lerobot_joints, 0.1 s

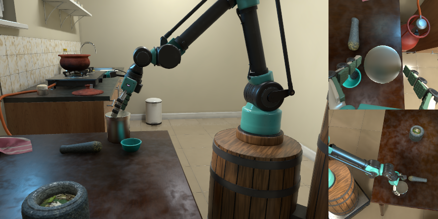R joints -46 16 132 -5 66 -166, 662 391 118, 35 23 -91, 54 -84 -1, 116. Camera -112 1059 385, 60 -76 -24, -78 -62 0
{"j1.pos": -45.7, "j2.pos": 16.5, "j3.pos": 132.3, "j4.pos": -5.4, "j5.pos": 65.8, "j6.pos": -166.0, "grip.pos": 100}

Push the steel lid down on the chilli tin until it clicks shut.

{"j1.pos": -45.6, "j2.pos": 15.0, "j3.pos": 129.4, "j4.pos": -5.4, "j5.pos": 65.8, "j6.pos": -166.1, "grip.pos": 69}
